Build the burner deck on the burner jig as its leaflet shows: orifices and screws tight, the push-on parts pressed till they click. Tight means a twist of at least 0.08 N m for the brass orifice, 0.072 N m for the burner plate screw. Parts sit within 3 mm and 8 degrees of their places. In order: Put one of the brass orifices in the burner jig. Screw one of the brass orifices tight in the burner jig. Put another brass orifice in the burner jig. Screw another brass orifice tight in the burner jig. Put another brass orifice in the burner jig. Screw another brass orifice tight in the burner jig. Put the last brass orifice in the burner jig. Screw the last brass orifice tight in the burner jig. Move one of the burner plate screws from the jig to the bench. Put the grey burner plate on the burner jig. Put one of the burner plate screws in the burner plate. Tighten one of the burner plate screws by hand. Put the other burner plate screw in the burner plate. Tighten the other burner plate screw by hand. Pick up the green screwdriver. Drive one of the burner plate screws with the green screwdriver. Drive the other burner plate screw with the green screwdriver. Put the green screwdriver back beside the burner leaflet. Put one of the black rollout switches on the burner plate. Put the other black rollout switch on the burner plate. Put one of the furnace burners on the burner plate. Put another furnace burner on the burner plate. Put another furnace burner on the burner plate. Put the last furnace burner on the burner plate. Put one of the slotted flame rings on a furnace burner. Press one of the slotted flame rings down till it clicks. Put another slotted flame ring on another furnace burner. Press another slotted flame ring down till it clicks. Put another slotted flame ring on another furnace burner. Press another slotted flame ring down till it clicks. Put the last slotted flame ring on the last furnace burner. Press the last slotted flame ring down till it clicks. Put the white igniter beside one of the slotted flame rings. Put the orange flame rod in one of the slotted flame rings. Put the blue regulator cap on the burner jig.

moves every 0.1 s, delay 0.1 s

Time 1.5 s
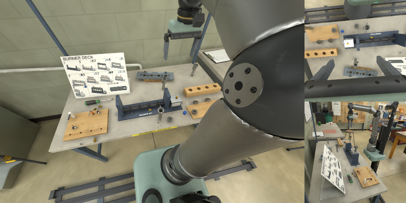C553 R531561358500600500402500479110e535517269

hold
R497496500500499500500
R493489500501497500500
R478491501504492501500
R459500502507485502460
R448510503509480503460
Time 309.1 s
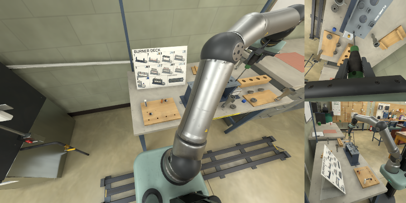C553 R645581387531590532428501569033e550536321

R500498500
R500495501
R500495500
hold
R500499500
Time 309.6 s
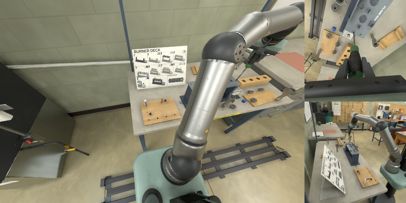C553 R645580387530590532427501568033e550536321

hold
R500498500
R499490500
R495482500499498501500
R479477500495489504500
R461475501491481507500
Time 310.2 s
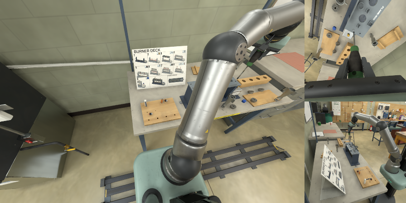C553 R644575387530590532426501567033e551536320

R450480500488476508500
R446488500487473508500
R446494499485473507500e492501504
R446497498484473505500e488502506
R446500499484472503500e485501505
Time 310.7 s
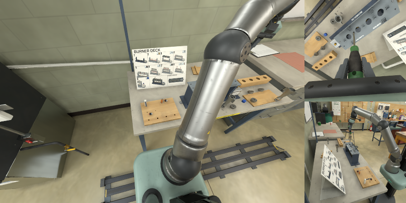C553 R618566386506598518404501528033e549534318

R447502498484472502500
R448504498484473500500
R449506498484473498500
R450508498484473496500
R451509499484473495500
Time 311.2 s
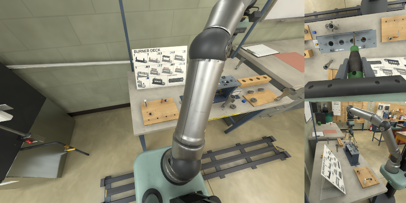C553 R589568385503599489403501476033e538534319

R451511499485473493500
R453513500487473492500
R453515501488473491500e466498490
R454517502489473489500
R453520502490473488500
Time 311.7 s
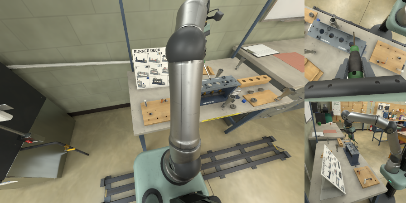C553 R563574385528591471428500430033e521532315

R455522502491474487500
R454526504493474486500
R454530505494474486500
R456533505496475486500
R458537505497476487500
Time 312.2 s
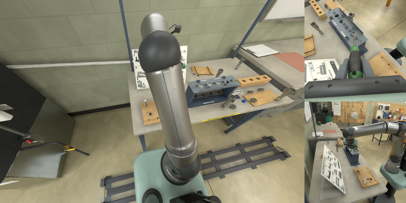C553 R537588386564575482473500404033e505532308

R461542505499478488500
R465545506500481489500e468514496
R469548505501483490500
R473551504501485491500
R479554503501489494500
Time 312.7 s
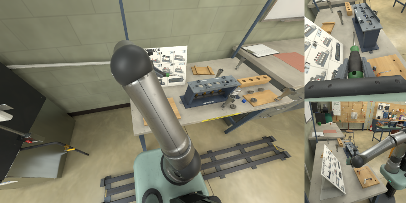C553 R516612389581557510513500401033e489538304

R483556502501492496500
R490555501501494497500
R494552501500496498500
R497545500
R499536500
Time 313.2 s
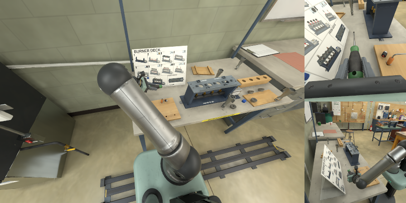C553 R508642390583550524527500404033e474553310

R500525500
R500516500
hold
R501501500
hold
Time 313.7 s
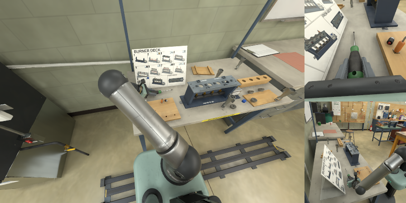C553 R508655390583550524528499404033e470561314

R500500500
R500500500501500500514
hold
R500500500500500500500
hold
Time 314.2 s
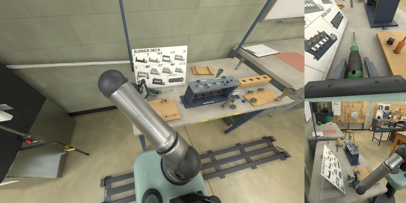C553 R508655390583550524528500404047e470561314

hold
hold
R500492500e499497496
R499484500
R499474498
R499466495
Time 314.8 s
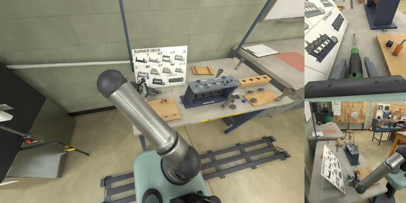C553 R508652390583550524528500404047e470559313

R497461483499502501500
R495461470499503503479
R492467459499503504500
R491475452499504504500
R490485448499505504500
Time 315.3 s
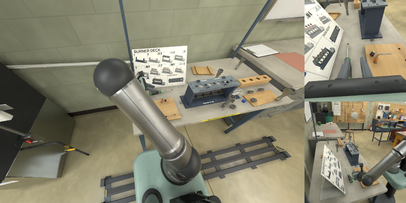C553 R506632378581554521525500403026e479542300

R490492446499505505500
R489501446498505505500
R489510447498505505500e508490479
R490522454499505504500
R493530465499504503500
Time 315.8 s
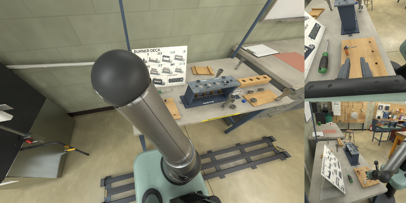C553 R500629349577562513517500401026e489530285

R496528480
R498520492500501501500
R499510498
hold
R500500500
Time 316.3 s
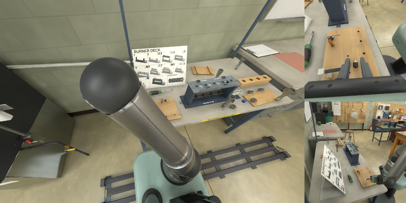C553 R498641338576564510513500401026e484533284

hold
R500501500
R500505500
R500511501500501500500
R500517502
R500520502
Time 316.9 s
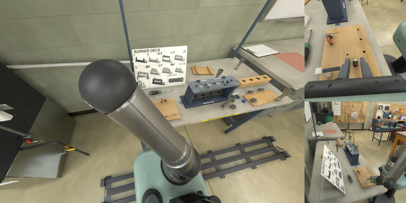C553 R498645339576564510512500401026e482534285

R500517500
R500511500
R501506500
hold
hold
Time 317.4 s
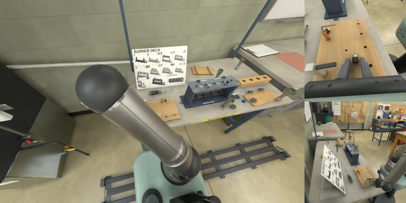C553 R499651339576564510512500401026e477539288

R500500500499500500474
hold
hold
hold
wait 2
R500491500
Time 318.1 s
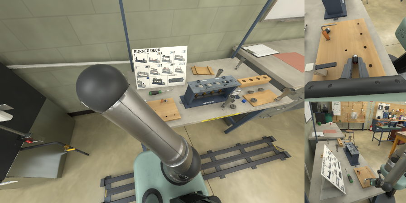C553 R499651339576564509512499401014e477539288

R501481500500503501500
R509472501500512504500
R516467502500521508500
R520470503501526510500e533483504
R520476503502528510500e527487505
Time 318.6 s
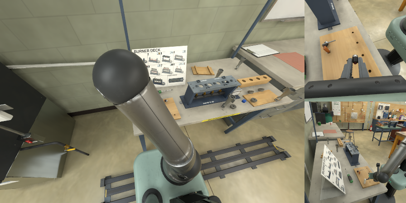C553 R503638339570571493490500401014e488532288

R520481504503529510500e526489506
R520483505504529510500
R519484506505529509500
R520485506506529509500
R520486507508529508500
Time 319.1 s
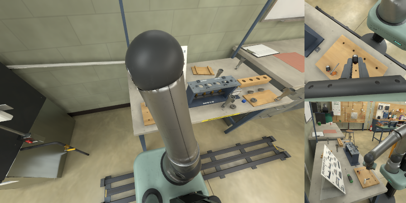C553 R514628342543584466438500421014e503526291

R519486508509529507500
R519487508509529506500
R520488509509529505500
R520489509510529504500
R521489510511529503500
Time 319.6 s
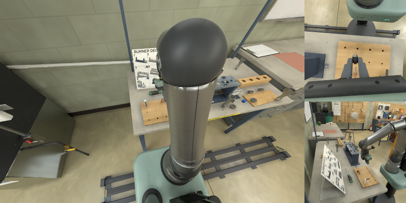C553 R525621347511594467406500467014e517521288

R521489510511528501500
R522489511511528500500
R522489511512529499500
R523490511512529498500
R524490511511529496500
